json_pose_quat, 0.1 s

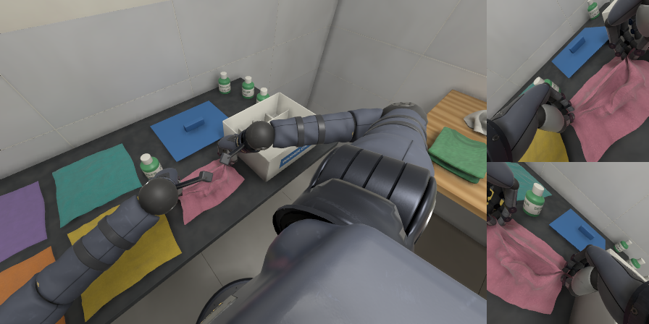R 420 -334 63, 4 3 -100, 100 -6 4, 1, tips 17 41 122, 21 57 125, 4 57 125, -12 55 122, -28 57 109. L 452 -151 62, 6 -6 -100, -92 39 -7, 0, tips 16 -42 123, 21 -55 125, 4 -54 125, -12 -50 122, -28 -52 109. Base. Head -48 52. Camera 100 -56 601, 41 -46 -79, -74 -67 0
{"right": {"position": [0.420, -0.334, 0.063], "rotation": [0.002, 0.727, 0.686, 0.028], "gripper": 0.001, "thumb": [0.017, 0.041, 0.122], "index": [0.021, 0.057, 0.125], "middle": [0.004, 0.057, 0.125], "ring": [-0.012, 0.055, 0.122], "little": [-0.028, 0.057, 0.109]}, "left": {"position": [0.452, -0.151, 0.062], "rotation": [0.008, -0.551, 0.834, -0.038], "gripper": 0.000, "thumb": [0.016, -0.042, 0.123], "index": [0.021, -0.055, 0.125], "middle": [0.004, -0.054, 0.125], "ring": [-0.012, -0.050, 0.122], "little": [-0.028, -0.052, 0.109]}, "base": [0.000, 0.000, 0.000], "head": [-0.839, 0.907]}

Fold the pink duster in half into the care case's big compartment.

{"right": {"position": [0.420, -0.334, 0.064], "gripper": 0.000, "thumb": [0.017, 0.049, 0.120], "index": [0.021, 0.050, 0.122], "middle": [0.004, 0.054, 0.124], "ring": [-0.012, 0.053, 0.122], "little": [-0.028, 0.054, 0.109]}, "left": {"position": [0.452, -0.150, 0.063], "thumb": [0.016, -0.052, 0.119], "index": [0.020, -0.048, 0.123], "middle": [0.005, -0.053, 0.124], "little": [-0.027, -0.053, 0.109]}}
